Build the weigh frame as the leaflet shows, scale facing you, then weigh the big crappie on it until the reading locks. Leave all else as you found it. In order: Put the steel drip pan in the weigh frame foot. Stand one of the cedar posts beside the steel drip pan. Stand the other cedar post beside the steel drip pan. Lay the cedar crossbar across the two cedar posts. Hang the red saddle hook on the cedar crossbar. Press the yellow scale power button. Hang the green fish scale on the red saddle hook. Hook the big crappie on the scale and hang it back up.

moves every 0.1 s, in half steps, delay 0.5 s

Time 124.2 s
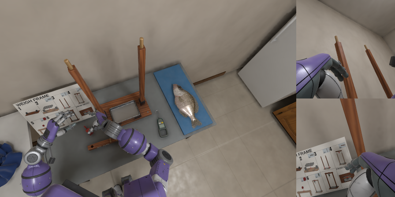C566 R422734313426565483492517598096t515488623i523606624m506606625r490541566e522724261 L411698307563541566491588453059t515491625i523416625m507416625r490460566e383730199

B501515503
B501512503
B501509502
B501505501
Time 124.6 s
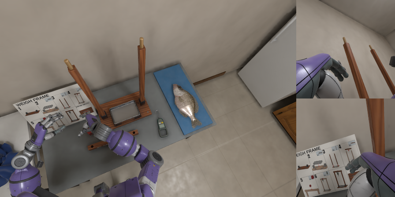C566 R409734309426565482490517598096t515488623i523606624m506606625r490541566e511724259 L398698304562541567492588453059t515491625i523416625m507416625r490460566e372730195

hold
hold
hold
hold
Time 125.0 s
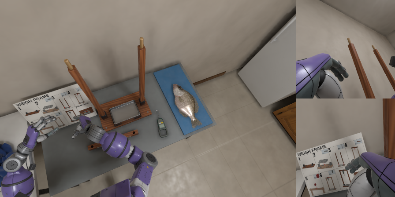C566 R402734307426565481489517598096t515488623i523606624m506606625r490541566e504724258 L391698301561541567492588453059t515491625i523416625m507416625r490460566e366730193

hold
R512520497511498487500t500505501i500492501m500495500
R527538494522496474500t500510501i500486501m500489500
R536552491527494463500t500511501i500486500m500488500
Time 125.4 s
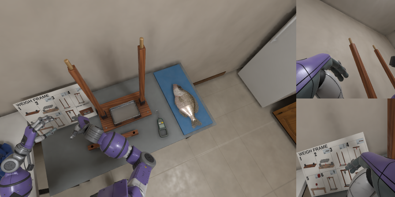C566 R401734307426565481489517598096t515488623i523606624m506606625r490541566e502724258 L390699301561541567492588453059t515491625i523416625m507416625r490460566e365730192

R538556490527494459500t500513500i501489500m500488500
R537558488527494454500t500512500i501495500m500488500
R537558488526494453500t500511500i500494500m500489500
R537558488524494454500t500506500i500495500m500495500
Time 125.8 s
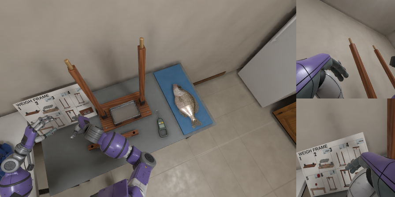C566 R401735307428567482489515598096t515489623i523603625m506605625r490541566e503724258 L390699301561541567492588453059t515491625i523416625m507416625r490460566e365730192

R540558489522494450500t500503500i500498500
R538556490519494450500t500512499i500494500m500494499r500500498e491500505
R535552489518496451500t500502500i500498500m500498500r500500499e485500506
R537554488517496449500t500498500i500499500
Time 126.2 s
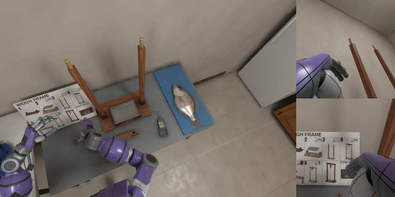C566 R409746305447585493487501599071t515503624i524588625m506591625r490541566e506724256 L390698301561541567492588453059t515491625i523416625m507416625r490460566e365730192

R534552487516496447500i500502500r500500501
R532550488513496446500
R534550487510498446500
R534548487508498447500
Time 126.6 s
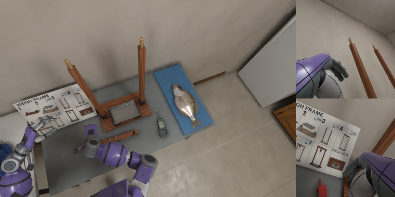C566 R419759303483598508480489597053t515514624i524582625m506582625r490541566e505724256 L390698301561541567492588453059t515491625i523416625m507416625r490460566e365730192

R532548488507498448500
R531544489506498450500e460506502
R529540490503500454500
R526536492502500460500
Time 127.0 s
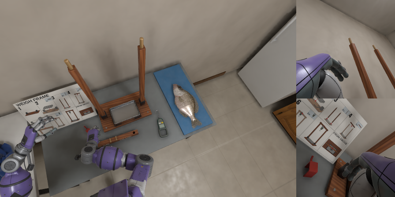C566 R428770301519596519473487595054t515512624i524581625m506581625r490541566e500726256 L390699301561541567492588453059t515491625i523416625m507416625r490460566e365730192

R522530494501502465500
R513518495500500479500
R505508497499500491500
hold
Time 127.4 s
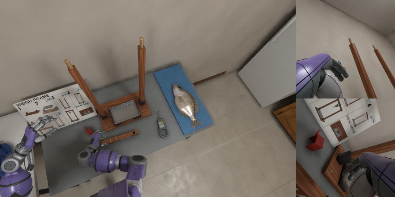C566 R436779299552582524468493594055t515512624i524582625m506581625r490541566e493727255 L390699301561541567492588453059t515491625i523416625m507416625r490460566e365730192

hold
R509522499
R517544502
R523554503499500503500
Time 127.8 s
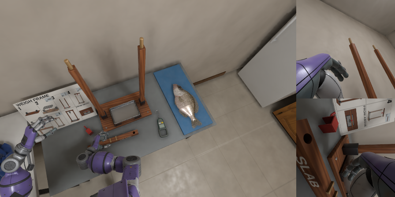C566 R441785298570567524467500594055t515512624i524582625m506581625r490541566e486728254 L390698301561541567492588453059t515491625i523416625m507416625r490460566e365730192

R519544505
R519538505
R516534504500498500500
R509522504
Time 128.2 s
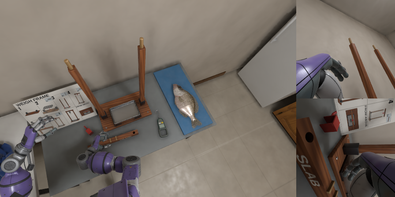C566 R441786298570567524467500594055t515512624i524582625m506581625r490541566e486728254 L390698301561541567492588453059t515491625i523416625m507416625r490460566e365730192

hold
hold
R500500500
Rt501509500i497493500m498493500
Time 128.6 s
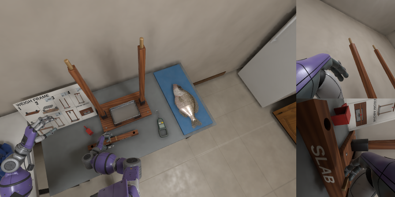C566 R446796298570567524467500595055t515512624i524582625m506581625r490541566e487730252 L390699301561541567492588453059t515491625i523416625m507416625r490460566e365730192

Rt502522501i498492502m497492503
Rt503529496i499483497m499484495
Rt504530494i500483497m500484495
Rt505531489i500483496m501484494
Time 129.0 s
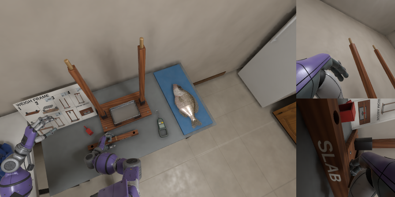C566 R447799299570567525467500594055t515512624i524582625m506581625r490541566e487730251 L390698301561541567492588453059t515491625i523416625m507416625r490460566e365730192

Rt504534487i500484495m501485493
Rt502534486i500483495m501484493
Rt501535485
hold
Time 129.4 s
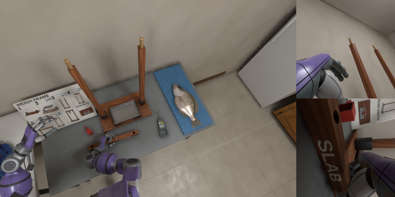C566 R447799299570567525467500594025t517531625i522571625m504571625r490541566e487730251 L390699301561541567492588453059t515491625i523416625m507416625r490460566e365730192

Rt502535485
hold
hold
R500468500 L493482520504494507500
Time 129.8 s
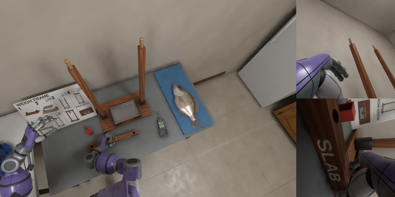C566 R447799299570567525467500594024t518532625i524570625m504570624r490541566e487730251 L390698301561541567492588453059t515491625i523416625m507416625r490460566e365730192

R505436504502498499500e531486521 L487464538508488514500
R529422522504490491500 L484450548508484518500
R556434537504482479500 L485454546507484517500
R577444550505478472500 L486458543506486515500
R586446557505476469500 L487462538508488514500
R590450559505476469500e579452533 L490478522505492509500
